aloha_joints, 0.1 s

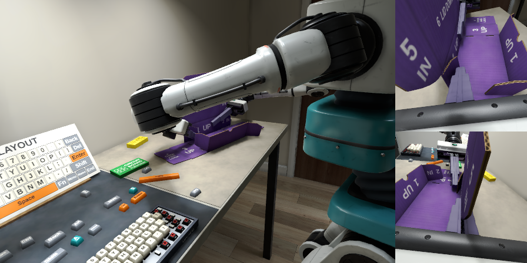R joints 54 26 -56 51 -52 68 -92, 586 -50 49, 4 94 -34, 100 -5 0, 3. L joints 67 41 -86 72 -45 47 -79, 566 81 28, 14 -82 -56, -99 -17 0, 0. Torso joints 328. Base. Camera -109 683 367, 69 -64 -33, -69 -72 -4
[1.172, 0.719, -1.497, 1.265, -0.793, 0.818, -1.378, 0.00, 0.948, 0.461, -0.980, 0.884, -0.914, 1.194, -1.598, 0.02, 0.328, 0.000, 0.000, 0.000]

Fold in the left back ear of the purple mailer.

[1.172, 0.719, -1.496, 1.262, -0.791, 0.819, -1.381, 0.00, 0.953, 0.470, -0.996, 0.907, -0.939, 1.168, -1.572, 0.00, 0.328, 0.000, 0.000, 0.000]
